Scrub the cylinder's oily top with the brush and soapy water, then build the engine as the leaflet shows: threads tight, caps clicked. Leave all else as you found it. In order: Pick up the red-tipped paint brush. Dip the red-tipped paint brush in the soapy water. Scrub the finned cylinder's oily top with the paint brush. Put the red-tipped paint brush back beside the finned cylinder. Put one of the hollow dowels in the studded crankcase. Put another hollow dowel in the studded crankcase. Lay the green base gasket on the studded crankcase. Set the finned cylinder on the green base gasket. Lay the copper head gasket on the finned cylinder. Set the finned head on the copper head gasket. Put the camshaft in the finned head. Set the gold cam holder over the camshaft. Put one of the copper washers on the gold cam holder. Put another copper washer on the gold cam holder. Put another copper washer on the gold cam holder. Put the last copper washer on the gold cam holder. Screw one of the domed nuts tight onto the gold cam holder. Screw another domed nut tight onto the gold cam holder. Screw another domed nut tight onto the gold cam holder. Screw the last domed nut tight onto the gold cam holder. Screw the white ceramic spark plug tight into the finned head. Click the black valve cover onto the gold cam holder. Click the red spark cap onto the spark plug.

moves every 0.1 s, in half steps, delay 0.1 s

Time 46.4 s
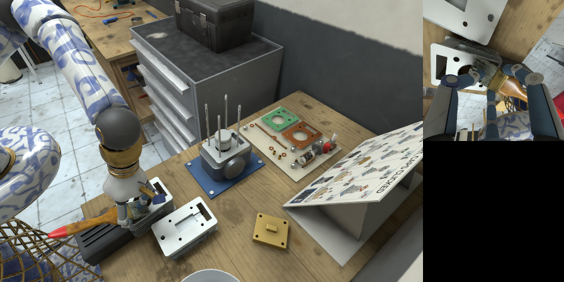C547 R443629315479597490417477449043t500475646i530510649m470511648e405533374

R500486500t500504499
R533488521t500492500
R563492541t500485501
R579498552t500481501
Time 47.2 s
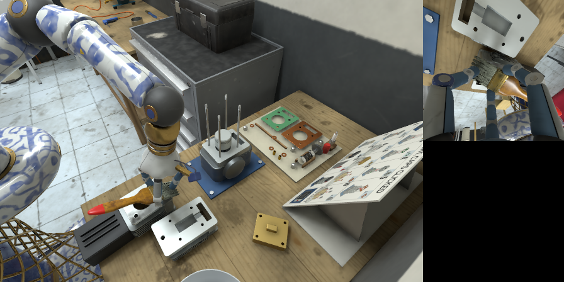C547 R463626329477597489418474450050t500465647i530510649m470511648e409541375

R514516509
R497510497
R486502491
R471500480
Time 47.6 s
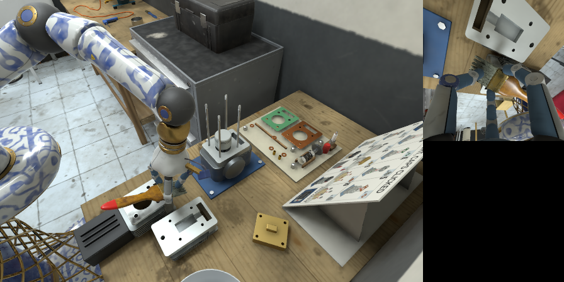C547 R465629331477597489417475450045t500472647i530510649m470511648e411544374

R456498470e486480510
R444498461e484476509
R435498458e483472504
R430502454t500502500
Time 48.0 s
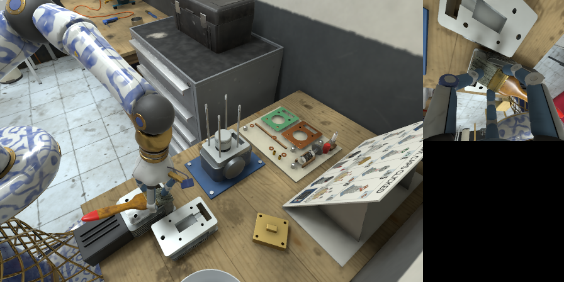C547 R455629324478597490417476449045t500472647i530510649m470511648e408539375

R435502456t500504500
R447502465t500505500
R461500474t500506499
R478494485t500507499
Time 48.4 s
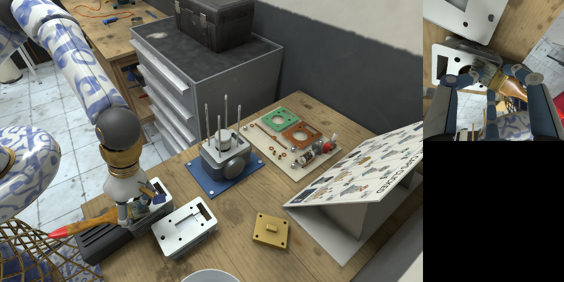C547 R443629316479597490417477449045t500473647i530510649m470511648e405533374

R499486497
R533486521
R563492541
R579498552
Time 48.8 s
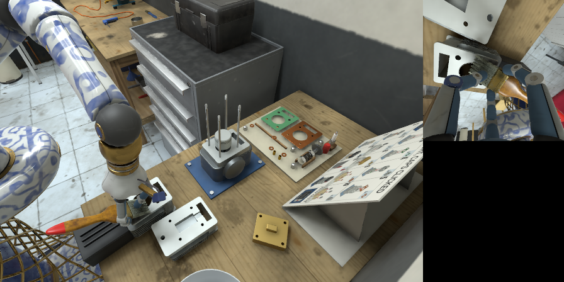C547 R446626317478597489417476449041t500479646i530510649m470511648e405533374

R582500555
R576502553
R568506547
R541512526
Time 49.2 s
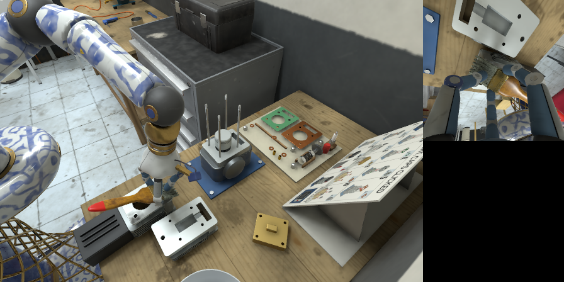C547 R463626329477597489417474450040t500479646i530510649m470511648e409540375

R512516507
R495510496e500506504
R486504491
R473500481
